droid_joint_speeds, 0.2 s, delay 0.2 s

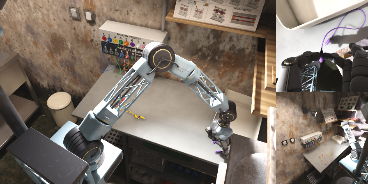R joints 18 50 -36 96 38 45 40, 574 -491 97, 0 -3 -100, -36 -93 3, 4, tips 0 -16 157, 30 94 177, 0 11 160, -30 95 176. Torso joints 595. Base. Camera -249 -486 1239, 59 37 -72, 52 -85 -2

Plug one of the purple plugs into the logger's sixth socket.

[-0.12, -0.35, 0.24, 0.22, -0.43, -0.02, -0.87, 1.00, 0.000, 0.000, 0.000, 0.000, 0.000, 0.000, 0.000, 0.000, 0.000, 0.000, 0.000, 0.000, 0.000, 0.000, 0.000, 0.00]
